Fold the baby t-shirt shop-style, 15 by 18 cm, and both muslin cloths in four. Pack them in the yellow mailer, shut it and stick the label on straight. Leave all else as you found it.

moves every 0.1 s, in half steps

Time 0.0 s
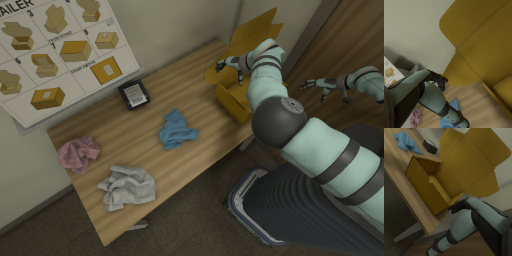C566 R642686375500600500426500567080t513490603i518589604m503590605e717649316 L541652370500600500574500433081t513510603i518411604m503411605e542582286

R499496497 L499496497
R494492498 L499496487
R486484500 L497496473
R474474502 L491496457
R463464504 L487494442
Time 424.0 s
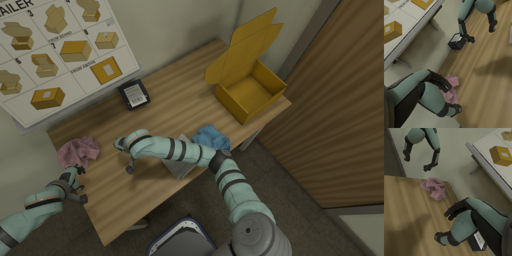C566 R443689308500600500412500548039t513514604i518565605m503566605e531675293 L407689281501600500523499403039t513487605i518435605m503435605e379618197

R444502510 L461502504501488503500
R447502510 L461502504500488500500
R449502511 L459502503500488500500
R449502511 L462502503502490501500
R458500508 L472502502502492501500
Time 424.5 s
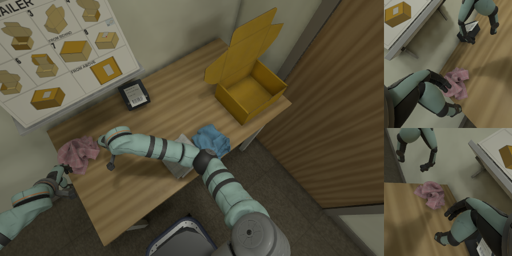C566 R428690311500600500412500548039t513514604i518565605m503566605e517671292 L395690282500600500534500406039t513487605i518435605m503435605e378619195

R471500504 L479500502500494500500
R486498503
hold
hold
L501496498
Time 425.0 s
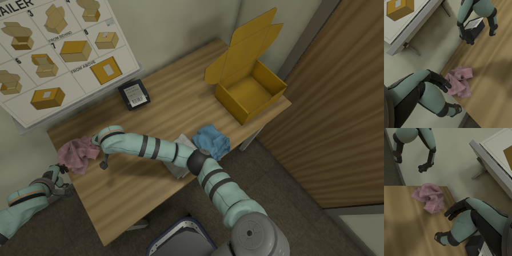C566 R423691312500600500412500548039t513514604i518565605m503566605e514670292 L392691282500600500536500407039t513487605i518435605m503435605e378619195

hold
hold
R501504498e495508497 L503502499
R501518498e494524498 L503518499e493544500
R503536499498500499500e493542503 L503536499e486580495
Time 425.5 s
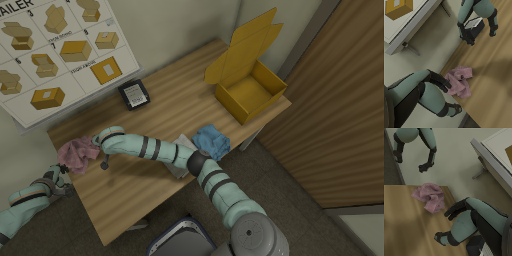C566 R423693312500600500412500548039t513514604i518565605m503566605e514672291 L392693283500600500536500407039t513487605i518435605m503435605e377623194

R502548501e494554505 L500550500498498499500e485592497
R500550500e495556507 L500550500e487590498
R501542498e496552509 L501542498e487582498
R502532497e496548512 L502534497e487572498
R504526498e494546513 L505526496e488570499
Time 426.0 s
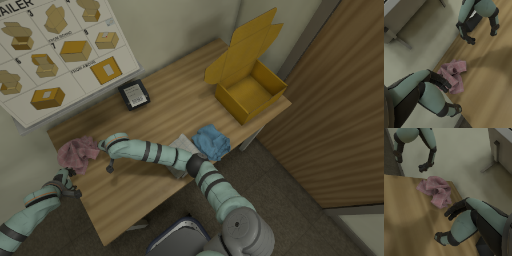C566 R423706312500600499412501548039t513514604i518565605m503566605e513687293 L392706283501600499537499407039t513487605i518435605m503435605e373646193

R504514498e491540516 L504514498502500501500e488564499
R501498498502500501500 L501500498e494540498
L501492498e500516500
hold
R505500496
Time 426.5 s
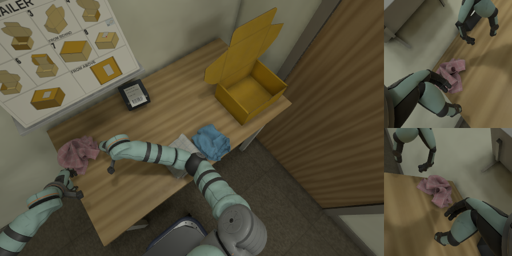C566 R423708312500600500412500548039t513514604i518565605m503566605e512692295 L392708282500600500537500407039t513487605i518435605m503435605e372655192

hold
R499500502t500504500i500496500m500496500 L498500499499502502500
R490498500500504500500t500505500i500495500m500495500 L493498493501504503500
R478496500500508500500i500495500 L487494484502506501500
R467494499500512500500t500502500i500498500m500499500 L481490475500510500500
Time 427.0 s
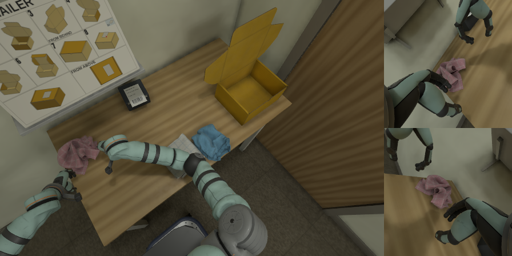C566 R421708312500600500414500551031t513517604i518561605m503562605e510692295 L391708281499600500534500406039t513487605i518435605m503435605e371654190

R458494500500516500500t500499500i500499500m500499500 L476488471500512500500
R457496502500518500500t500500501i500498500 L476490471500512500500
R459498503500518500500t500505499i500495499m500497499 L477490474500512500500
R461498504502516501500t500502500i500500499m500499500 L476490476500512500500
R461498504502516501500t500501500i500501500e461466497 L477490477500512500500
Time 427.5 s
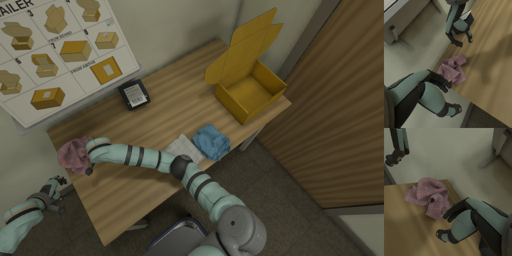C566 R409708313501600500423501564025t513520604i518557605m503560605e498686291 L383705273499600500523500403039t513487605i518435605m503435605e369651179

R462500505502518501500e464460499 L478492480500512500500
R465506508502518501500e462468491 L477492481500510500500
R467514506501518503500e462476481 L477492481500510500500
R468520504502516504500 L480492484500510500500
R476518503503512502500 L486492488500508500500
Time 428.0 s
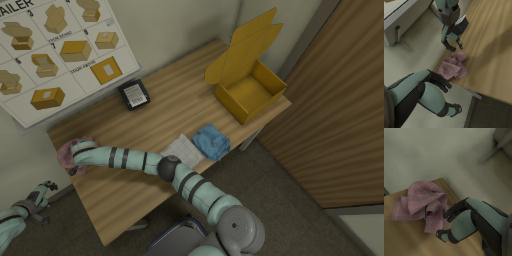C566 R398711314500600500434499576028t513519604i518559605m503560605e487678287 L377704268499600501513501401039t513487605i518435605m503435605e368649172

R486512503502508501500 L493494493
R496504502 L498496496
hold
hold
R504496498500502500500
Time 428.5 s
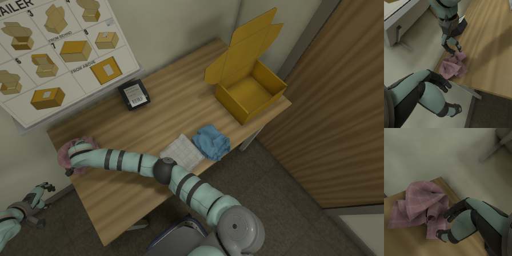C566 R396714315499600501437499578028t513519604i518559605m503560605e485677286 L375704267500600501511501401039t513487605i518435605m503435605e368648171

hold
R504498498
R503504499
R503510499
R503516499
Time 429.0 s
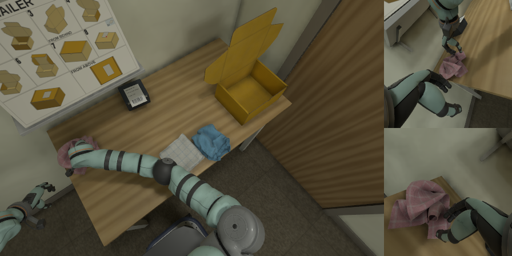C566 R395715315499600501438499578028t513519604i518559605m503560605e485677285 L375704267500600500511501401039t513487605i518435605m503435605e368648171

R503520499
R503520499
R503522499501500503500
R503522499
R501520498
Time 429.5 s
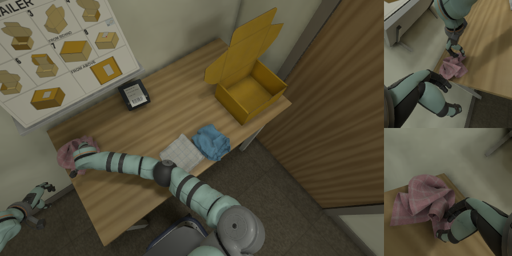C566 R395722315499600501438498578028t513519604i518559605m503560605e485679284 L375704267500600500511501401039t513487605i518435605m503435605e368648171

R501516498
R504510498
hold
Ri500501500
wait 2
Rm501499500
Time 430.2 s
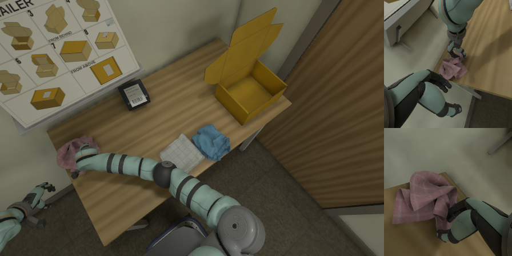C566 R395724315498600502438498578028t513519604i518559605m504560605e485679283 L375704267500600500511501401039t513487605i518435605m503435605e368648171

hold
R504502498
Rm500499501
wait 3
Ri500501501
hold
hold
Rm500501500
Ri500499500m500499500
Rt500505500i500494500m500494500
Rm500495500
Ri500493500m500495500
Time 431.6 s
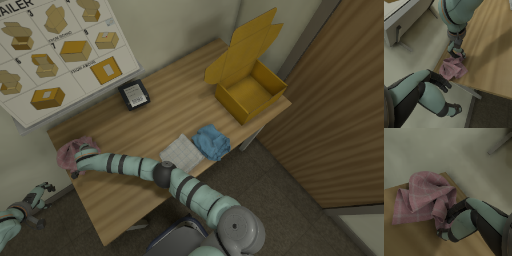C566 R395725315498600502438497578020t513522604i518555606m504556605e484679283 L375704267500600500511501401039t513487605i518435605m503435605e368648171

Rt500504500i500493500m500494500
Rt500504500i500493500
Rt500504500i500492499m500495500
Rt500505500i500492499m500494500
Rt500505500i500492499m500494500
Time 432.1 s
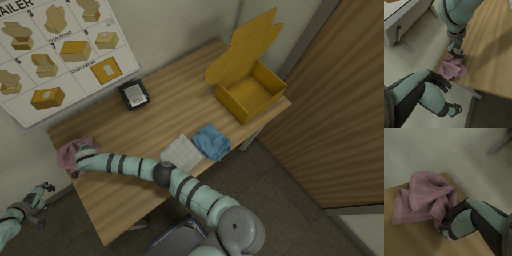C566 R395725315498600502438498578008t513527605i518546606m503549606e484679283 L375704267500600501511501401039t513487605i518435605m503435605e368648171

Rt500506500i500494499m500494500
R506502499t500506499i500494498m500494499
Rt500507499i500494498m500499499
Rt500505498i499498499m500498499
Rt500510497i499496499m500497499
Rt501514495i498493497m500495498
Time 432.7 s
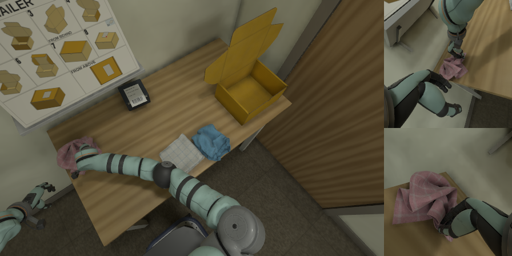C566 R395725315498600501438498578003t513529605i518543606m503546605e484679283 L375704267500600501511501401039t513487605i518435605m503435605e368648171

Rt501515495i499491496
hold
R503500499
hold
R504502498i499494498
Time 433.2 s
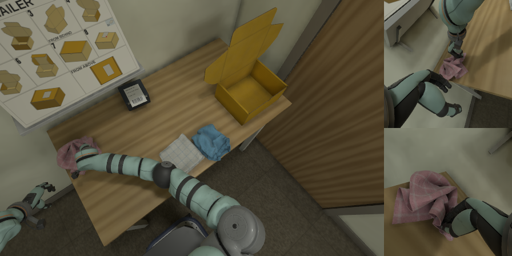C566 R395725315498600501438498578000t511535603i518540604m503542604e484679283 L375703267499600501511501401039t513487605i518435605m503435605e368648171

hold
hold
hold
R504504501i499494497
Rt503509497
R504502501
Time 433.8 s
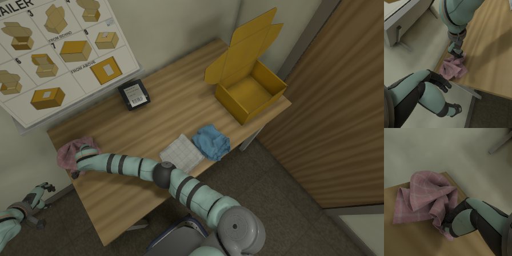C566 R395725315498600501438498578000t511536603i517540604m503542604e484679283 L375703267500600501511501401039t513487605i518435605m503435605e368648171

hold
hold
hold
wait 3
R504492501
R507486500
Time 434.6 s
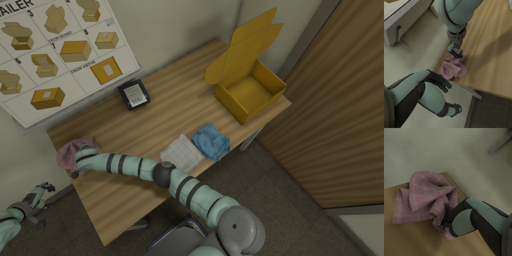C566 R395725315499600501438498578000t510536603i517540604m503542604e484679283 L375704267500600500511501401039t513487605i518435605m503435605e368648171

R508478498
R511468498501498498500
R516466499499496497500
R520468499498494499500m501498499
R526472498498494499500
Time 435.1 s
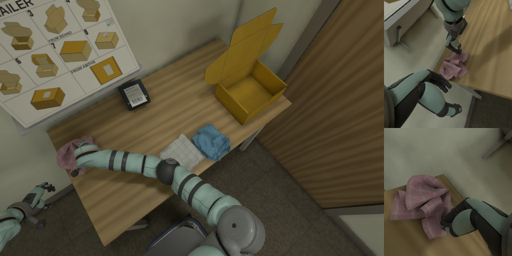C566 R398717315500600501435499576000t510536603i517540605m504543604e487680286 L375703267500600501511501401039t513487605i518435605m503435605e368648171

R527474497498494499500
R525480495498494499500
R521484495
R514490497
R506496499t503501500i501498499m499500500
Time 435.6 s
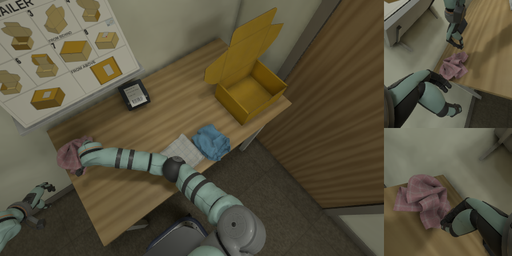C566 R403714314500600500433500574000t510536603i517540605m504543604e492683289 L375704267500600501511501401039t513487605i518435605m503435605e368648171

Rt502499500i501499500m499501501
Ri501499500
hold
Rm500499500 L503496499
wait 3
Rt502501500
hold
R506496499
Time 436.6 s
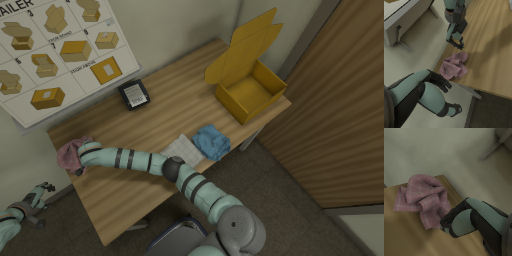C566 R403714314500600500433500574000t511534603i518541605m503543605e492683289 L375704267500600500511501401039t513487605i518435605m503435605e368648171

hold
Rt502502500i499498499
R501498498500496500500t502500500i499500500m500502500
R501496498500488500500t502492501i501510502m500510501
R501496498500480500500t502483502i501518502m500517501
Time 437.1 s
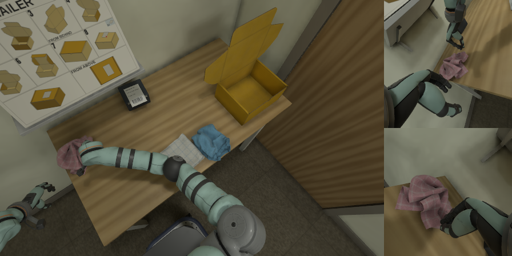C566 R403714314501600500430500571000t511533604i518543606m503545605e492683289 L375704267500600500511501401039t513487605i518435605m503435605e368648171

R501496498500472500500t501481501i501520500m500519500
R502498497500468500500i500518499m500514499
R501498496499468502500i499511498
R499496497499466502500m500503500
R499496497500466500500t500498500
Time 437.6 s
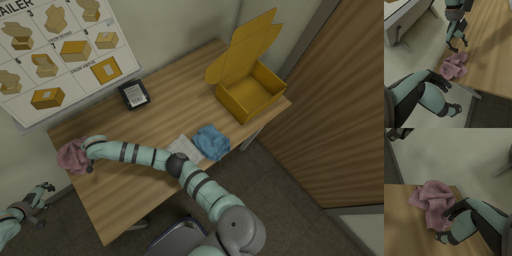C566 R402714314500600500410500545037t512515605i518565605m503565605e495682292 L375704267500600500511501401039t513487605i518435605m503435605e368648171

R498498496500468500500
R498498496499468502500
R499498497499466502500
R499498497501466503500
R498502496501468503500
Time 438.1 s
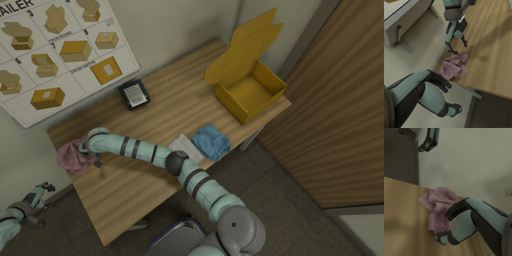C566 R401715313499600500401499514039t512513605i517565605m503565605e495680293 L375704267500600500511501401039t513487605i518435605m503435605e368648171

R498506496499468502500
R498506496499466502500
R498510496502466501500
R499512497502474501500
R503514499500484500500
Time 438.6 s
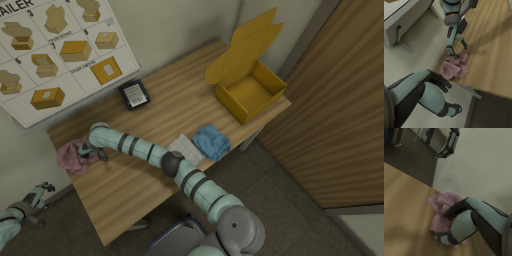C566 R399718312498600500401498488039t512513605i517565605m503565605e491677292 L375704267500600500511501401039t513487605i518435605m503435605e368648171

R504520498
R504524498
R506524499
R504518498
R504510498
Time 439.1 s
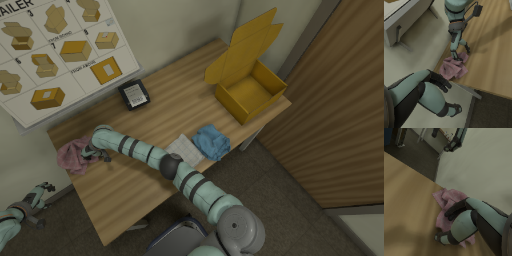C566 R399724312499600499401499485039t512513605i517565605m503565605e490678290 L375704267500600500511501401039t513487605i518435605m503435605e368648171

R503502499
hold
R504500498m501501501
R504500498500500500500
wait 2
R506500499500500500500
Rm500502501
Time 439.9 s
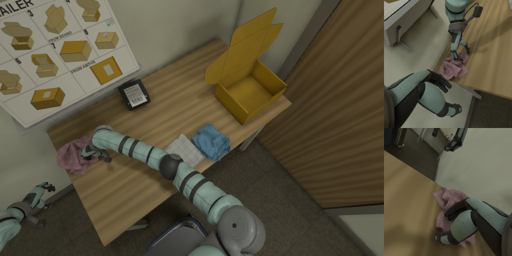C566 R399725312498600500401498485038t512513605i517565605m504564605e490679290 L375704267500600501511501401039t513487605i518435605m503435605e368648171

hold
hold
R504500498
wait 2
Rt500503500i500497500m500498501
Rt500506500i500495500m500496500
Rm500495500
Rt500505500i500495500m500495500
Rt500505500i500495500m500495500
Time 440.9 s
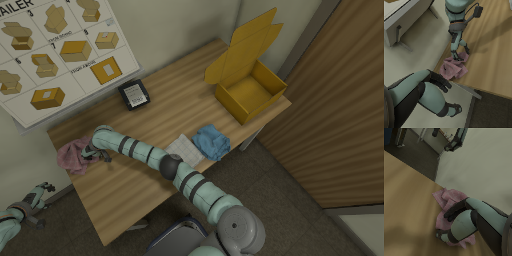C566 R399725312498600500401498485030t512518605i517561605m504561605e490679290 L375704267500600501511501401039t513487605i518435605m503435605e368648171

Rt500505500i500495500m500496500
Rt500505500i500495500m500496501
Rt500505500i500495500m500496501
Rt500505500i500495500m500496501
Rt500505500i500495500m500495500
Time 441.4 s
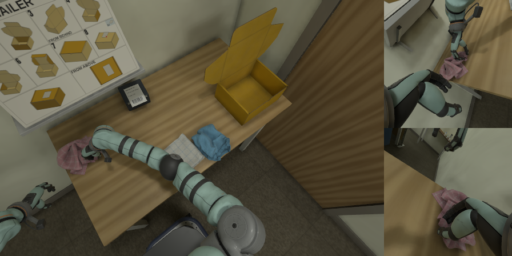C566 R399725312498600500401498485017t513524605i517554605m504556605e490679290 L375703267500600501511501401039t513487605i518435605m503435605e368648171

Rt500506500i500495500m500495500
Rt500506500i500494500m500495500
Rt500506500i500494500
Rt500507499i500493499m500496500
Rt500507499i500493499m500496500
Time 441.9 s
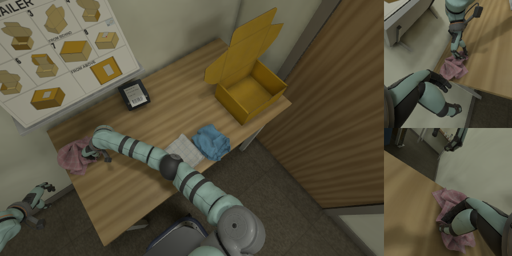C566 R399725312498600500401498485004t512531605i518547606m504549605e490679290 L375704267500600501511501401039t513487605i518435605m503435605e368648171

R506502499t500507500i500494499m500496501
Ri500494499m500496501
R506500499t501505499i500496499m499500500
Rt501512497i499491497m500496499
Rt502518494i498488495m500494498
Rt502522493i498486495m501493498
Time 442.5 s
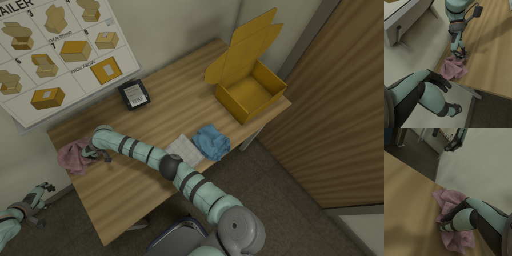C566 R399725312498600500401498485000t512533606i518544606m503546605e490678290 L375704267500600500511501401039t513487605i518435605m503435605e368648171

hold
hold
hold
hold
R506500499
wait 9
R504502501
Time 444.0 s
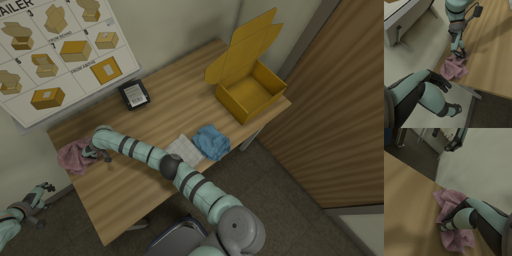C566 R399725312498600500401498485000t510533606i516544606m504545605e490679290 L375703267500600501511501401039t513487605i518435605m503435605e368648171

hold
hold
hold
R506492499
R507484497501502498500 L504494501
R507472497499504497500 L506490502
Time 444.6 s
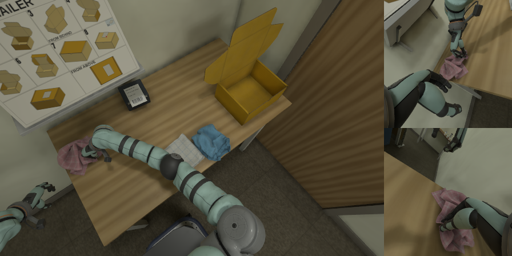C566 R399724312499600500401499485000t510533606i515544606m504545606e490679290 L375703267500600500511500401039t513487605i518435605m503435605e368648171

R509460497499506497500 L509488501498502499500
R512458496501506498500 L510488502
R515464496500506500500 L510490502500500500500
R518466498500506500500 L509492501500498500500
R519468496500506500500 L509492501
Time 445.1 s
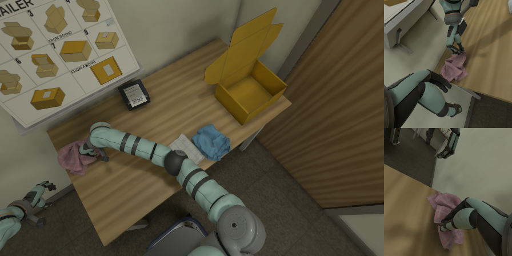C566 R402714312500600500400500491000t510533606i515544606m504545606e494679294 L377701268500600500511500401039t513487605i518435605m503435605e368647172

R525468495500506500500 L510492502500498500500
R528468495498508499500 L510490502
R531470494498508499500 L512490501
R532472493500506500500 L512492501499498502500
R533472494500506500500 L512492501
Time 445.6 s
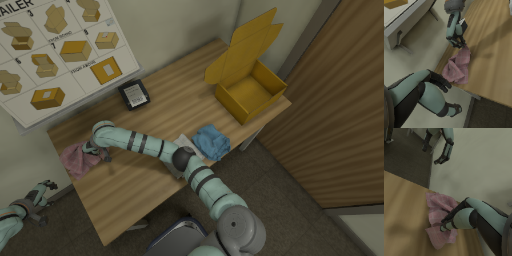C566 R409707311500600500400500498000t510533606i515544606m504545606e501680298 L379700269500600499513499401039t513487605i518435605m503435605e368647173

R535474495500506500500 L513492502
R536474493500506500500 L513492502
R535474492500506500500 L513492502500498500500
R533476494498506499500 L512492501
R533476494498508499500 L513492499
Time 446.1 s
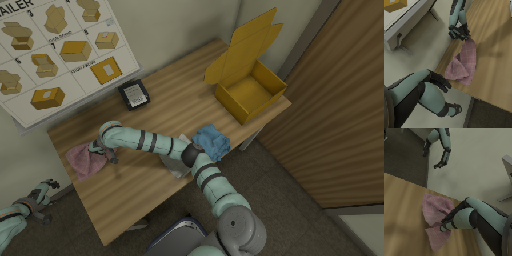C566 R418700310500600500400500504000t510533606i515544606m504545606e509682302 L382699269500600499514499401039t513487605i518435605m503435605e368646175

R533476494500508500500 L514492500502498501500
R533476494500508500500 L516492501
R532478493498508499500 L514492500500498500500
R532480493498508499500 L514494500500496500500
R535480492500508500500 L517494500
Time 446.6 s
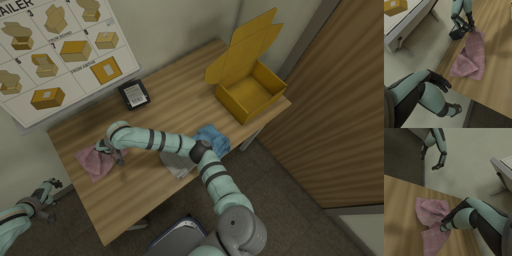C566 R427695308500600500401500512000t510533606i515544606m504545606e516681305 L385697270499600500516500401039t513487605i518435605m503435605e368646176

R536480491500508500500 L518492498500498500500
R536480491500508500500 L516492499500498500500
R535482492500508500500 L517494500500498500500
R536482491498508499500 L518494498500498500500
R536484491498508499500 L518494498500498500500
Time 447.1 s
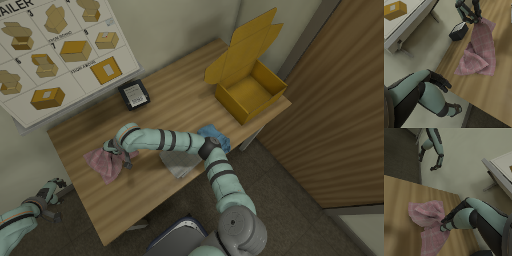C566 R436690306500600500402500520000t510533606i515544606m504545606e524680308 L390696270500600500518500402039t513487605i518435605m503435605e368646177

R529486493500506500500 L516494499500498500500
R521490495500504500500 L513494499500498500500
R512494496
hold
hold
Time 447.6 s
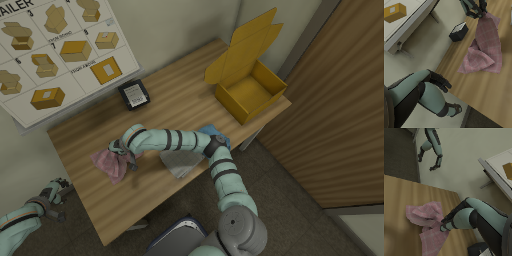C566 R441689306500600500403500523000t510533606i515544606m504545606e528679309 L392696270500600500520500402039t513487605i518435605m503435605e368645178

hold
hold
hold
R502500501 L504498508500504500500t500499500i500501500m500501500
R505502503500502500500 L507498517500508500500
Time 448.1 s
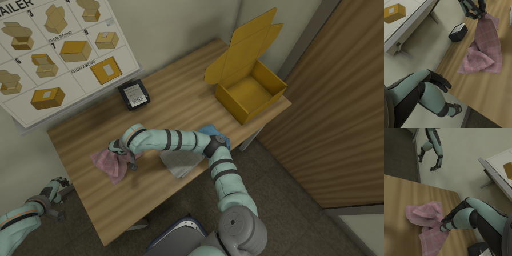C566 R441689306500600500403500523000t510533606i515544606m504545606e528679309 L392696271500600500518500402039t513486605i518435605m503435605e369646179

R507506507500504500500 L508498527500512500500
R508510510500504500500 L509500536500516500500
R508512510500504500500 L510502538500518500500
R509512508 L510504538500518500500
R509512508502504501500 L511504537503518499500
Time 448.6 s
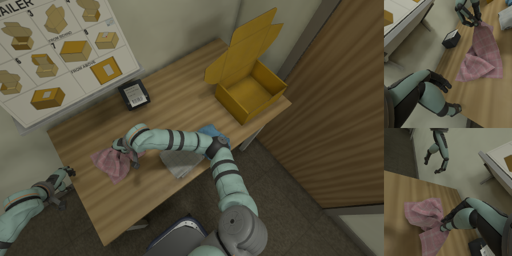C566 R442693309500600500404500526000t510533606i515544606m504545606e531681308 L394697282500600499502499400037t513486605i518435605m503436605e370648188

R508514510 L511506537503518499500
R508514510500504500500 L509508536500518500500
R509516511500504500500 L509508536500518500500
R509516511500504500500e504518491 L509508536502516501500
R508516510500504500500 L510508534502516501500
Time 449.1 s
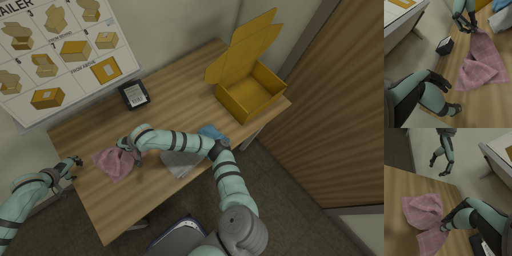C566 R444697312500600500405500530000t510533606i515544606m504545606e533684306 L396700291500600499486499401037t513486605i518435605m503436605e373653197

R508516510500504500500 L510508534502518501500
R508516510500504500500 L509510533501520498500
R509520511500504500500 L510512531501520498500
R509520511500504500500 L510514531502520501500
R509520511502506501500 L508516530502520501500
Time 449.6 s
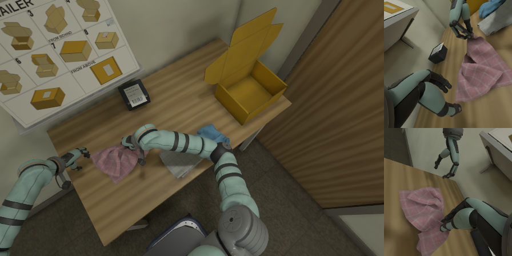C566 R446703315500600499406500533000t510533606i515544606m504545606e536688305 L398704301500600500468500405037t513486605i518435605m503436605e379657207

R509520511502506501500 L508518530503520499500
R508522510500504500500 L508520530503520499500
R508524513500504500500 L507520529502520501500
R508524513500504500500 L508522527502520501500
R509524511500504500500 L509524526502520501500
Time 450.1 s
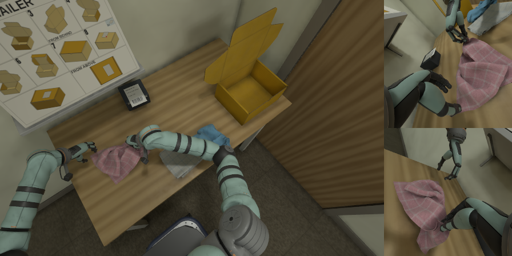C566 R448711320500600499408500538000t510533606i515544606m504545606e539691303 L400711311501600501448501414037t513486605i518435605m503436605e387663217

R506520509500504500500 L507518522502516501500
R504512505500504500500 L505512513502512501500
R504504501 L504504505
R501500498
hold
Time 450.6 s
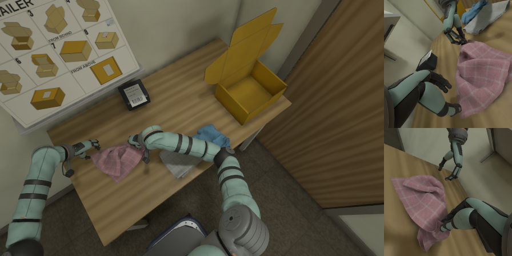C566 R449714321500600499408500540000t510533606i515544606m504545606e540692301 L401714314501600501442502419037t513486605i518435605m503436605e393665223

L501498496
R501496498
hold
L501496496
hold
hold
